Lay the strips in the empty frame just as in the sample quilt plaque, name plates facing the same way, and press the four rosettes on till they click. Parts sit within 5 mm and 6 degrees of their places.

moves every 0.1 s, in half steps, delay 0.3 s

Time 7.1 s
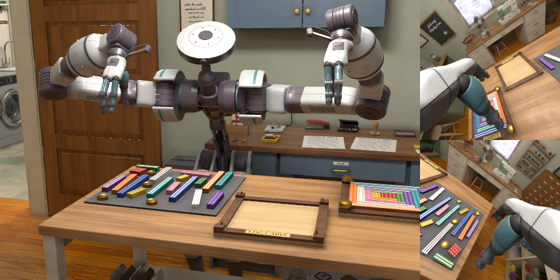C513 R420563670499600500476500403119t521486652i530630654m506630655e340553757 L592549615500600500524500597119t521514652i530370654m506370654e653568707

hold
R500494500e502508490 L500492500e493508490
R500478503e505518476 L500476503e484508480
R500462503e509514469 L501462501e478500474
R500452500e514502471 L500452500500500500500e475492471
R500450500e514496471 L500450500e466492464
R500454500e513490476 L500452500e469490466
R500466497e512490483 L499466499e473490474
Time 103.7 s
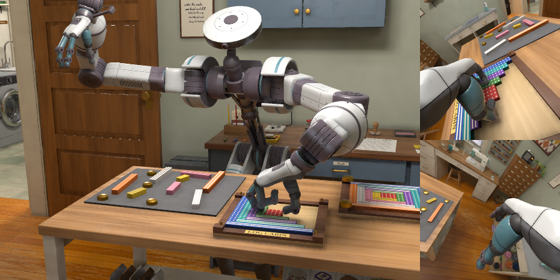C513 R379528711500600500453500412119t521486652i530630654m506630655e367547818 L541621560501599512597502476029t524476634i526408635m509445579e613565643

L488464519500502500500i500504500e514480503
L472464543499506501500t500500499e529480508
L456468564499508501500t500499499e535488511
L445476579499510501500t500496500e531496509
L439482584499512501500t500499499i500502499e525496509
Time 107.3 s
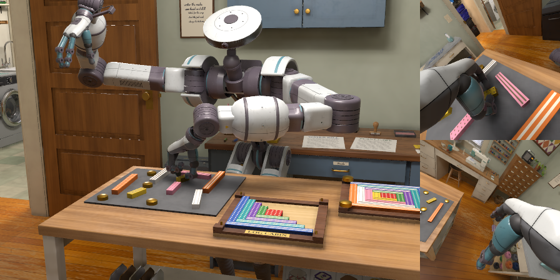C513 R379528711500600500453500412119t521486652i530630654m506630655e367546819 L475623649497600502579504439008t524462633i526422635m509446593e606567641

Lm500500498
Lt500497499i500504498m500500497
hold
Lm500500498
L500498500t501496499i501505499m500500498
L500494500t501495498m500500498
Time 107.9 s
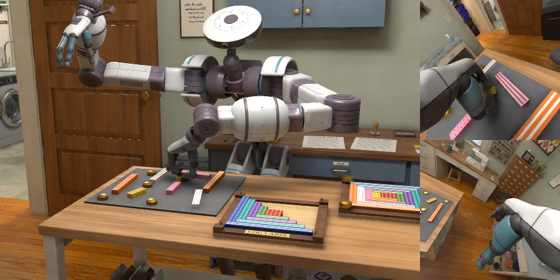C513 R379528711500600500453500412119t521486652i530630654m506630655e367546819 L475623649497600502579504439006t524462632i527425635m509446591e606567641

L500486500t501494498i501506498m500500498
L500476500t501493498i501507497m500500498
L503468497500498500500t501492497m500500498e501478499
L509462489i501508497m500500497
L525456468500496500500t501491496i502509496m500500497
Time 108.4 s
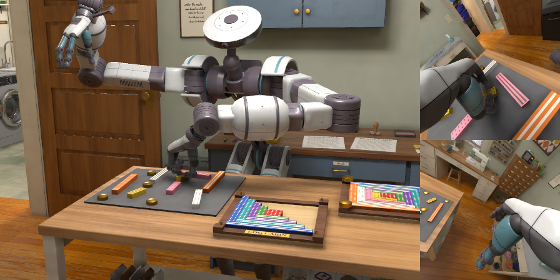C513 R379528711500600500453500412119t521486652i530630654m506630655e367546819 L475622649497600502579504439006t524462633i527425636m509446588e606567641

L543454449501494499500t501490496m500500497
L556458431501490499500i502510495m500499497e544482511
L562466423501490499500t501489496m500499497e545482513
L565474420501490499500t501490496m500499497e546488514
L566480419501488499500i501509495e545492516
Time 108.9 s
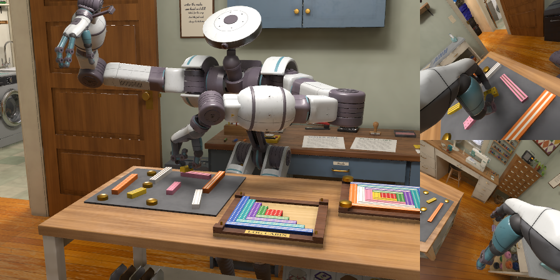C513 R379528711500600500453500412119t521486652i530630654m506630655e367547819 L480612643497600503581504441006t525461633i527425636m509445584e610562642

L568484417500488497500t501491496m500500498e538494514
L566484416500488497500i501508496e535494514
L565488417501488499500e527496511
L565490417500490500500e522496509
L566494416499490499500t501492496e518496508
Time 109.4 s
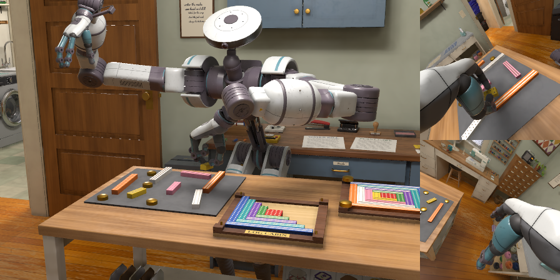C513 R379528711500600500453500412119t521486652i530630654m506630655e367547819 L498605622497600504586504450006t524461634i526425636m509444580e622559646

L568496417500488497500e514500506
L568498417500488497500e514496506
L568500417501488499500e510494505
L568502414501488499500
L565504414499488499500
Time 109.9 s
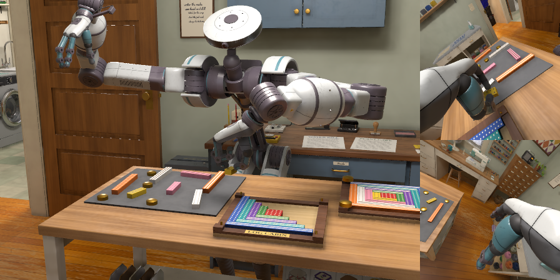C513 R379528711500600500453500412119t521486652i530630654m506630655e367546819 L516602600498600505591504459006t524462634i526425636m509444579e628559648

L566512419500490497500
L566514419500490497500e486498494
L565520417499488499500e482500492
L562526420499488499500e475504488
L549536435499492499500e473508489
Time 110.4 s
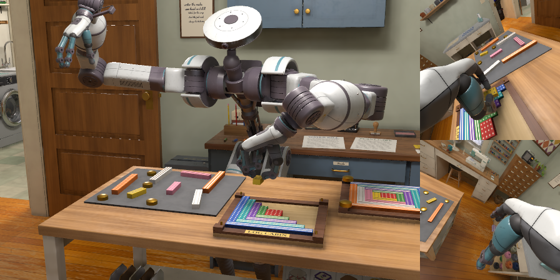C513 R379528711500600500453500412119t521486652i530630654m506630655e367547819 L534603578497600506595504469006t524462633i526425636m509444579e628559648

L535544456500494497500
L516536476
L506528492
L500512497
hold
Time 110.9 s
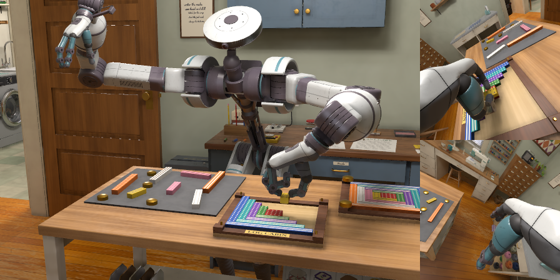C513 R379528711500600500453500412119t521486652i530630654m506630655e367547819 L549611560497600507597504477006t524462633i526425636m509444579e622561646

L499500501
hold
L500502500
L500510497503500500500
L500520497504502499500
